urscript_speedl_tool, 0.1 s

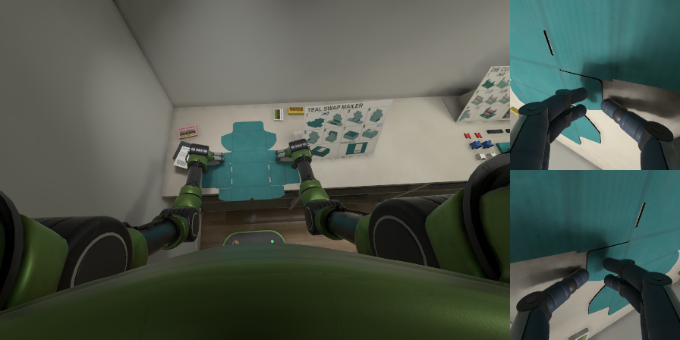R 140 956 490, -49 82 28, -87 -44 -22, 17, tips 0 -16 144, 12 18 147, -12 18 147. L -198 956 473, 45 83 33, -89 44 11, 16, tips 0 16 144, 12 -17 147, -12 -17 147. Base. Camera 978, 0 92 39, 100 0 0

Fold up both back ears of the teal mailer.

speedl(in_tool([-0.005, 0.034, 0.009, -0.11, 0.00, 0.00]), a=5) # right
rq_move(202) # right
set_thumb([0.000, 0.000, 0.000]) # right
set_index([0.000, 0.000, 0.000]) # right
set_middle([0.000, 0.000, 0.000]) # right
speedl(in_tool([-0.002, -0.033, 0.009, 0.12, 0.01, 0.01]), a=5) # left
rq_move(205) # left
set_thumb([0.000, 0.014, 0.005]) # left
set_index([0.000, 0.000, 0.000]) # left
set_middle([0.000, 0.000, 0.000]) # left
set_base([0.000, 0.000, 0.00])
